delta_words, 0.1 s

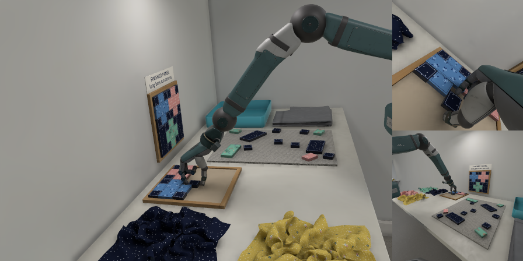R -59 494 1000, -2 100 -6, -95 0 33, 25, tips 15 19 124, 15 75 125, 6 44 74. Base. Camera 518, -3 30 95, 99 10 0

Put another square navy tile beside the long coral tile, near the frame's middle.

R left 1 up 2 tipaway 1 tipleft 3 open 1t500500500i500500500m500500500 B500500500
